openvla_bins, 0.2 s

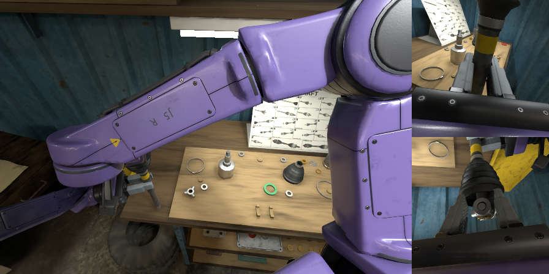R -183 47 450, -13 13 98, -97 19 -15, 43. L -186 143 595, 97 -18 17, 25 68 -69, 25. Base. Head -23 45. Camera 713, 0 -71 -71

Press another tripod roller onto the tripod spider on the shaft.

128 127 125 128 128 128 115 128 128 128 128 128 128 39 128 128 128 128 128
